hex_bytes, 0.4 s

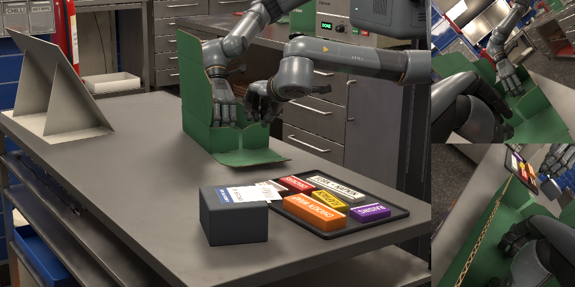R 17 545 1879, -9 99 -4, 24 -2 -97, 42, tips 17 21 123, 27 80 124, 6 78 124, -16 80 121. L 110 446 1612, -17 91 38, 37 42 -83, 7, tips 16 -34 123, 24 -58 126, 6 -58 126, -14 -59 122. Base. Camera 1404, 0 30 95, 100 1 0

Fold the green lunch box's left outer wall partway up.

8008008008008008008388007E68098008008008008008008008008007FFA999A3A0E8828E37B580C8717F48067877E480077A7E97F37727F2800800800
